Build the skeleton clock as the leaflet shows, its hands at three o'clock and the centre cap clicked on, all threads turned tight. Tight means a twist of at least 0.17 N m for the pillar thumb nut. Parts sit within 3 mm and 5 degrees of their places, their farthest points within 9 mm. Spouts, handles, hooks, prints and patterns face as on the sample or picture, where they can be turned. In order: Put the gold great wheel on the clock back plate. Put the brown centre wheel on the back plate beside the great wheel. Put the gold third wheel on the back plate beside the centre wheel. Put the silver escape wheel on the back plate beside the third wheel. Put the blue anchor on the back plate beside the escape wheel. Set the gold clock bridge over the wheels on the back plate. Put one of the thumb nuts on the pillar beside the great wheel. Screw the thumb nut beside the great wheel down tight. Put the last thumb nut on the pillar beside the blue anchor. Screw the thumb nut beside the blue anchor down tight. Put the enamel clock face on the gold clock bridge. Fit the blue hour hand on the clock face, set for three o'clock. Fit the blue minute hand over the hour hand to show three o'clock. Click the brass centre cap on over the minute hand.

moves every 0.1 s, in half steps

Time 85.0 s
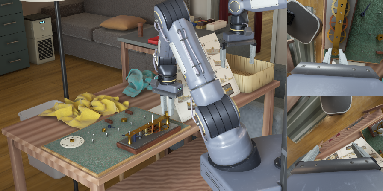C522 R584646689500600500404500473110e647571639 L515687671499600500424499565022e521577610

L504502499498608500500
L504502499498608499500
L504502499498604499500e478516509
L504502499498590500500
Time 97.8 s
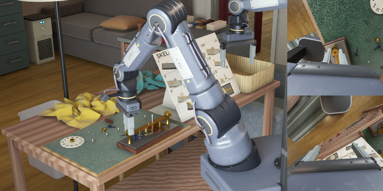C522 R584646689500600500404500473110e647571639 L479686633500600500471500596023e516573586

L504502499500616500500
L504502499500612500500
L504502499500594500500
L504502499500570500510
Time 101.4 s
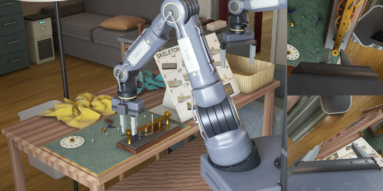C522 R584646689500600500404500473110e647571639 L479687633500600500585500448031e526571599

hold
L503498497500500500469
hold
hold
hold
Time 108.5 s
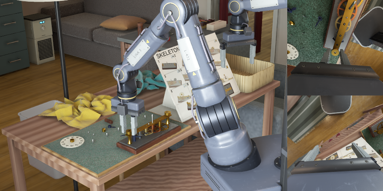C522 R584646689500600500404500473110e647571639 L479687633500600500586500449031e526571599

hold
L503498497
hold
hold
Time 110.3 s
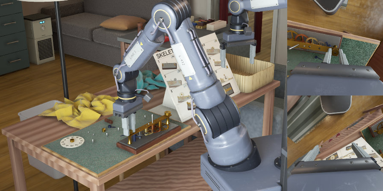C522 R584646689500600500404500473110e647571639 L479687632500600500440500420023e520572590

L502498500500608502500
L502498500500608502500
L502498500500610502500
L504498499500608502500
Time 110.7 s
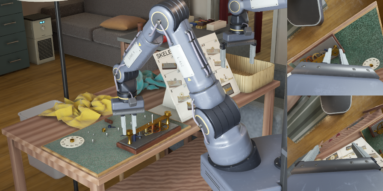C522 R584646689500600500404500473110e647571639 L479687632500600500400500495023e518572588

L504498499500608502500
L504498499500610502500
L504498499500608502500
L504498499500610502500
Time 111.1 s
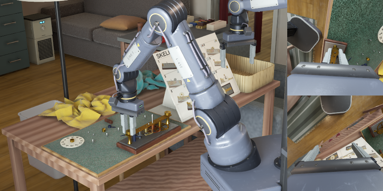C522 R584646689500600500404500473110e647571639 L479687632500600500419500558023e517573587

L504498499500610502500
L504498499500610500500
L506498499500610500500
L506498499502610500500
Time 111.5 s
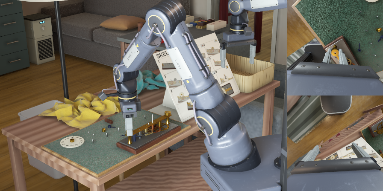C522 R584646689500600500404500473110e647571639 L479687632500600500493500600023e515573586

L506500499500604500500
L506498499500590500500
L506498499500570500510
L506498499500540500508
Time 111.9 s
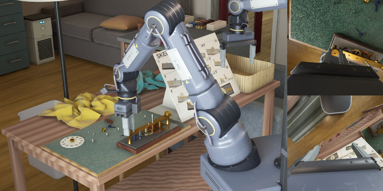C522 R584646689500600500404500473110e647571639 L479687633500600500546500589023e515573584

hold
hold
hold
L501502498
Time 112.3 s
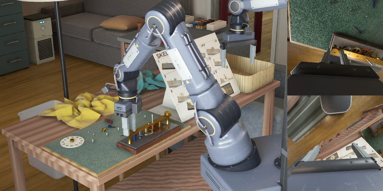C522 R584646689500600500404500473110e647570639 L479687633500600500552500586031e515573584

L501502498500496500500
L501502498500476500500
L504500499500450500500
L504500499500422500500
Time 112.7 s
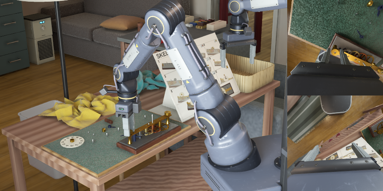C522 R584646689500600500404500473110e647571639 L479687633500600500530500595031e515573585

L504500499500402500500
L503500497500392500500
L504500499500392502500
L504500499500388502500
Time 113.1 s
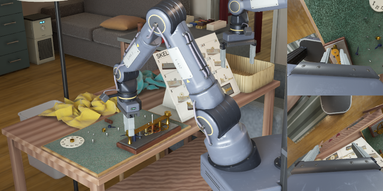C522 R584646689500600500404500473110e647571639 L479687633500600500465500594031e516573586

L503500497500392500500
L501500498500390500500
L501500498500392500500
L504498499500390500500
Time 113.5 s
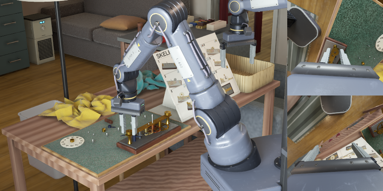C522 R584646689500600500404500473110e647571639 L479687632500600500406500534031e517573587

L504498499500392500500e500504533
L504500499500390500500
L504500499500390500500
L503500497500388500500
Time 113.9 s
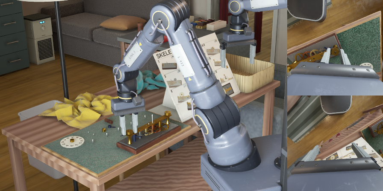C522 R584646689500600500404500473110e647571639 L479687633500600500405500467031e519572589

L503500497500390500500
L504500499500392500500
L504498499500392502500
L504498499500390502500
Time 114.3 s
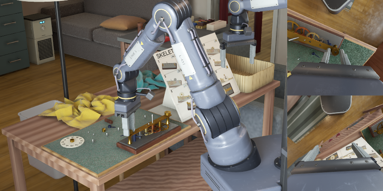C522 R584646689500600500404500473110e647571639 L479687633500600500465500406031e520572591

L503498497500390500500
L503500497500392500500
L503500497500390500500
L506498499500390500500
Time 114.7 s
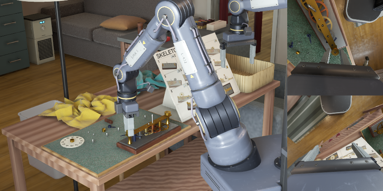C522 R584646689500600500404500473110e647571639 L479687632500600500541500409031e522571594

L503498497500390500500
L503498497500392500500e514508552
L503498497500390502500
L506498499500390502500
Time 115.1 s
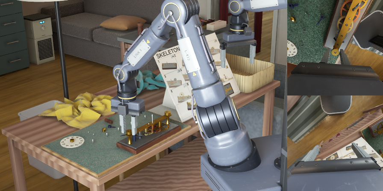C522 R584646689500600500404500473110e647571639 L479687633500600500593500464031e527571599

L506498499500394500500
L503498497500408500500
L503498497500432500500
L503498497500462500500
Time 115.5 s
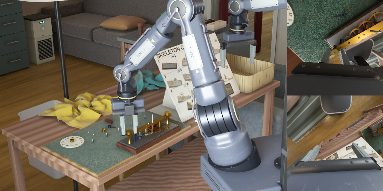C522 R584646689500600500404500473110e647571639 L479687632500600500598500522031e531572606

hold
hold
L503498497500500502469
hold
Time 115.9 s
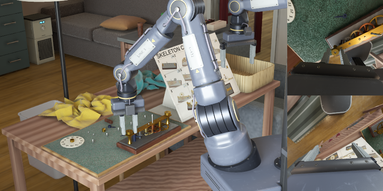C522 R584646689500600500404500473110e647571639 L479687633500600500597500525031e532572607

hold
hold
hold
hold
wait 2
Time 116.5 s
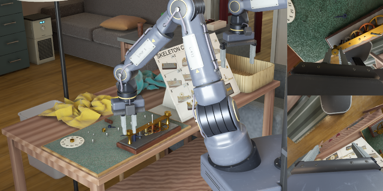C522 R584646689500600500404500473110e647571639 L479687633500600500597500524023e532572607

L503498497500526500500
L503498497500554500500
L503498497500582500500
L503498497500602500500
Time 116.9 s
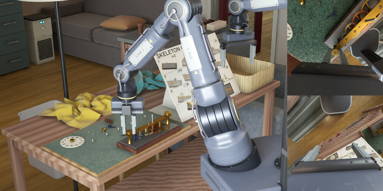C522 R584646689500600500404500473110e647571639 L479687633500600500598500482023e529571603

L503498497500612500500
L503498497500616500500
L503498497500614502500
L503498497500614502500
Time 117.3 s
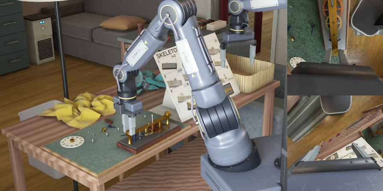C522 R584646689500600500404500473110e647571639 L479687633500600500563500422023e524571596

L503498497500616502500
L504500499500616502500
L504500499500616502500
L504500499500614502500
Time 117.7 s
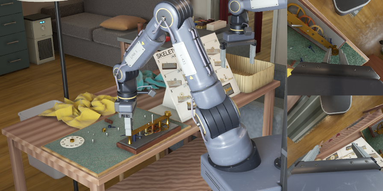C522 R584646689500600500404500473110e647571639 L479687632500600500476500403023e521572592

L504500499500616502500
L504500499500616500500
L504500499500616500500
L504500499500618502500
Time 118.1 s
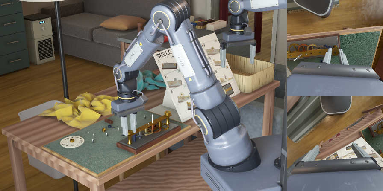C522 R584646689500600500404500473110e647571639 L479687632500600500412500452023e519572589

L504500499500616500500
L504500499500614500500
L504500499500616500500
L504500499500616500500
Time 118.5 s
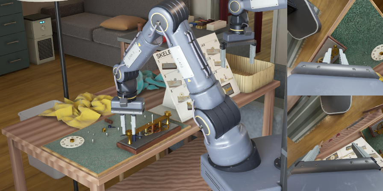C522 R584646689500600500404500473110e647571639 L479687632500600500405500530023e517573587

L504500499500618500500
L504500499500616500500
L504500499500616500500
L504500499500616500500
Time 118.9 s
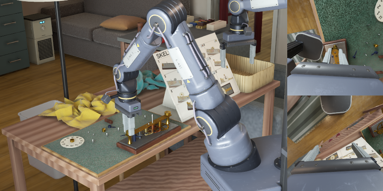C522 R584646689500600500404500473110e647571639 L479687632500600500458500591023e516573586

L504500499500614500500
L504500499500610500500
L504500499500590500500
L504500499500566500500
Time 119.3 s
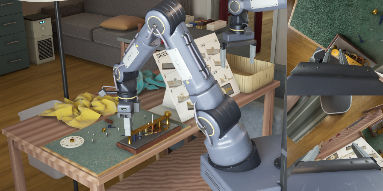C522 R584646689500600500404500473110e647571639 L479687633500600500526500597023e515574585

L504500499500544500500
L504500499500532500500
L504500499500524500500
L504500499500518500500
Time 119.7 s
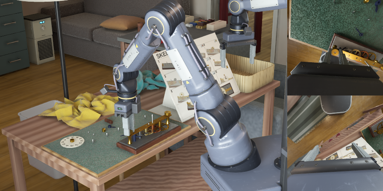C522 R584646689500600500404500473110e647571639 L479687633500600500546500589023e515574584

L504500499500514500500
L504500499500512500500
L504500499500508500500
hold
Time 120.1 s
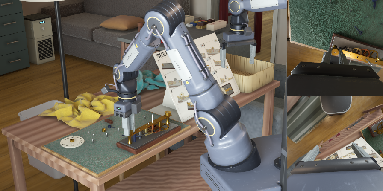C522 R584646689500600500404500473110e647571639 L479687633500600500551500586023e515574584

hold
L504500499500510500500
L504500499500516500500
L504500499500518500500
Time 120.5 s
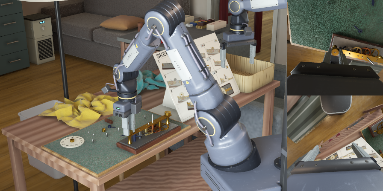C522 R584646689500600500404500473110e647571639 L479687633500600500557500582023e515574584

L504500499500516500500
L504500499500512500500
hold
hold
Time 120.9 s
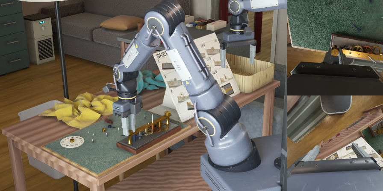C522 R584646689500600500404500473110e647571639 L479687633500600500561500579023e515574584

L504500499500502500510
L504500499500502500508
hold
hold
L503498497
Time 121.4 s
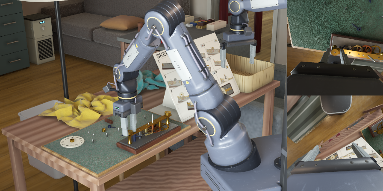C522 R584646689500600500404500473110e647571639 L479687633500600500562500578033e515574584

L503488497
L501478498500498500495
L492468502500488500500
L479466505500476502500
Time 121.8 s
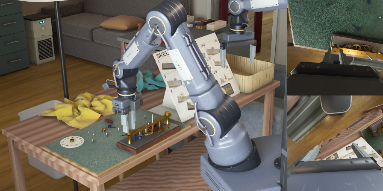C522 R584646689500600500404500473110e647571639 L478683633500600500560500580026e516573582

L458474512500456502500
L442486516502438500500
L431498520502426500500
L429504521500424500500
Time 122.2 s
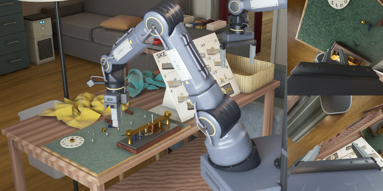C522 R584646689500600500404500473110e647571639 L469679636500600501530499595026e513575586

L429510521500424500500
L426510519500424500500
L426512519500424500500e453546571
L429512521500424502500
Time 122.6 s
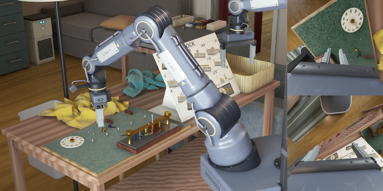C522 R584646689500600500404500473110e647571639 L451681641501600500469500595026e505581597

L429512523500424502500
L428514519500424502500
L426516519500424500500
L428520519500424500500
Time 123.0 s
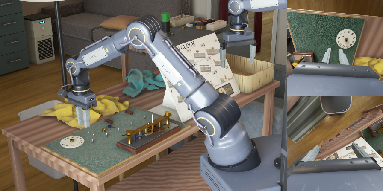C522 R584646689500600500404500473110e647571639 L436684646500600500424500565026e498590607

L438524517500432500500
L454528513500446502500
L475526508500468502500
L490524502500486502500
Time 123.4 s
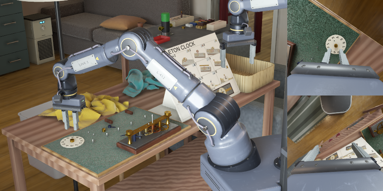C522 R584646689500600500404500473110e647571639 L425689649500600500406500533026e492600614

L500514498
hold
hold
L505512497
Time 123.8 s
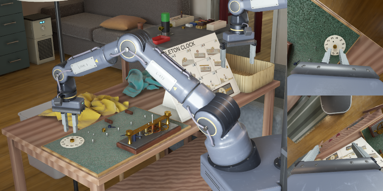C522 R584646689500600500404500473110e647571639 L424691649500600500405500530026e492601614

L505526495
L505538495498500500500
L503538497
L503534497
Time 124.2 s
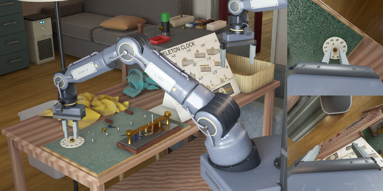C522 R584646689500600500404500473110e647571639 L424699649500600499405500530026e490604616

L503528497
hold
hold
L504500499
L504500499500500500474
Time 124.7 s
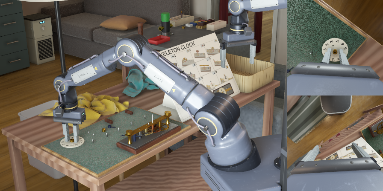C522 R584646689500600500404500473110e647571639 L424701649500600500405500530026e489605616

hold
hold
hold
hold
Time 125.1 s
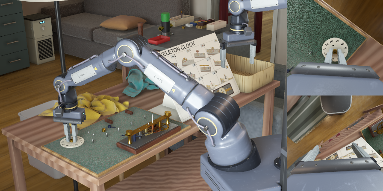C522 R584646689500600500404500473110e647571639 L424701649500600499405500530016e489605616

hold
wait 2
L505488497
L507474496
L522454499500506500500
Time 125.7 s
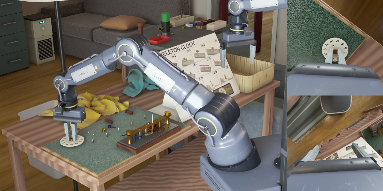C522 R584646689500600500404500473110e647571639 L425699649500600499405500530014e490604616

L544444502500514500500
L571442506500522500500
L592448507500528500500
L605456508500532500500
